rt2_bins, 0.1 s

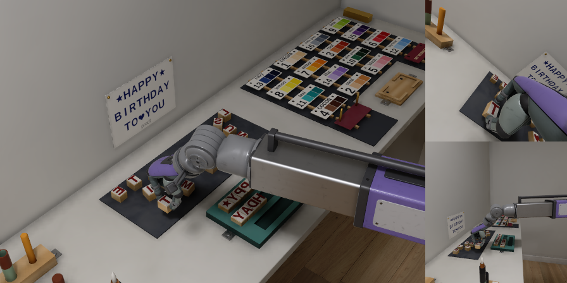R 759 289 866, 0 0 -100, 99 14 0, 8, tips 15 26 122, 15 66 123, 7 33 77, -8 29 70, -16 30 60. Base. Camera 38 776 1743, 58 -51 -64, -67 -74 -2

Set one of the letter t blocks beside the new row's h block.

0 120 112 128 128 128 128 255 128 128 128 128 128 128 128 128 127 128 128 127 128 128 128 128 128 128
